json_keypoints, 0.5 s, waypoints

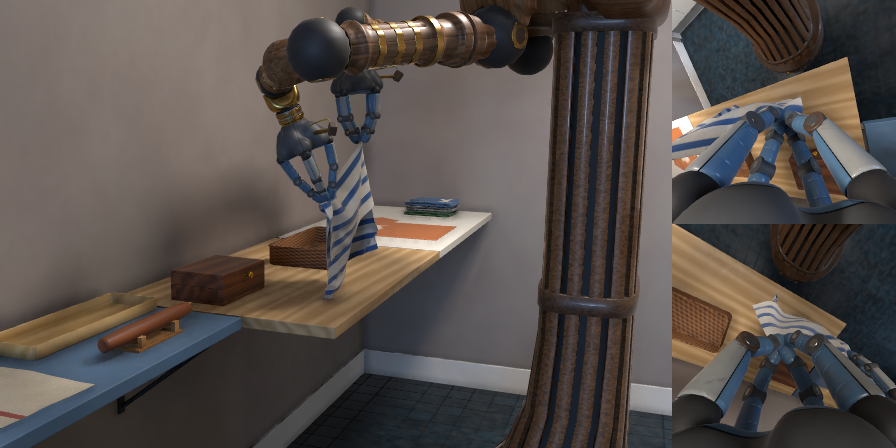R 464 -23 398, -11 0 -99, 28 96 -3, 0, tips 0 -11 178, 10 -1 179, -2 2 173, -14 1 180. L 473 209 276, -31 -28 -91, -42 90 -13, 0, tips 0 9 180, 12 2 182, -1 -9 183, -11 -1 183. Base. Camera -209 1913 494, 35 -92 -16, -93 -36 1
{"right": {"points": [476.8, -23.2, 516.9, 461.0, -32.4, 397.9, 466.7, -13.2, 397.4], "thumb": [0.0, -10.8, 178.3], "index": [9.9, -1.0, 179.4], "middle": [-1.6, 1.8, 173.1], "ring": [-13.8, 1.0, 179.8]}, "left": {"points": [509.5, 243.0, 385.5, 468.3, 218.2, 275.1, 476.8, 200.2, 277.8], "thumb": [0.0, 8.6, 180.2], "index": [11.5, 2.0, 181.7], "middle": [-0.9, -9.1, 183.4], "ring": [-10.8, -0.8, 182.7]}, "base": [0.0, 0.0, 0.000]}

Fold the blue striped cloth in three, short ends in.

{"right": {"points": [459.4, -24.5, 496.5, 441.9, -32.0, 377.6, 452.6, -15.1, 376.7], "thumb": [0.0, 16.8, 157.5], "index": [-32.2, 0.4, 144.4], "middle": [-0.1, -26.8, 148.9], "ring": [28.2, -0.4, 145.9]}, "left": {"points": [473.9, 247.8, 441.0, 446.0, 239.8, 324.1, 457.6, 223.5, 324.2], "thumb": [0.0, -23.3, 156.7], "index": [-33.7, -0.1, 143.4], "middle": [0.2, 41.9, 143.8], "ring": [37.8, 0.1, 143.9]}, "base": [0.0, -0.1, 0.000]}
